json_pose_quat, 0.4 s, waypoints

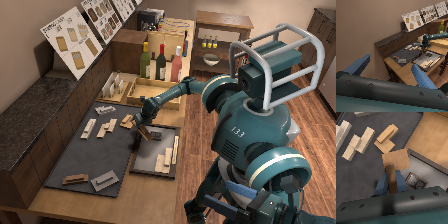R 369 -414 103, 18 -40 -90, -92 -40 0, 22. L 288 292 496, 63 -74 -24, -75 -50 -43, 110. Base. Camera 521 579 982, -23 -76 -61, -97 23 8
{"right": {"position": [0.369, -0.414, 0.103], "rotation": [0.121, 0.815, -0.534, 0.190], "gripper": 0.022}, "left": {"position": [0.288, 0.292, 0.496], "rotation": [0.124, 0.620, -0.485, 0.605], "gripper": 0.110}, "base": [0.000, 0.000, 0.000]}

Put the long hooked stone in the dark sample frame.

{"right": {"position": [0.344, -0.426, 0.100], "rotation": [0.161, 0.666, -0.712, 0.153], "gripper": 0.000}}
